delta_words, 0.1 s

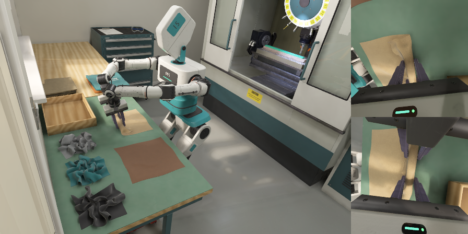R -310 816 1304, 28 95 -11, -87 21 -45, 30. L -269 817 1226, 11 97 22, -87 20 -44, 34. Base. Camera 837, 4 51 86, 100 -8 0

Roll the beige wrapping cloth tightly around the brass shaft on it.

R left 1 near 1 open 3 L left 1 near 1 B500500500
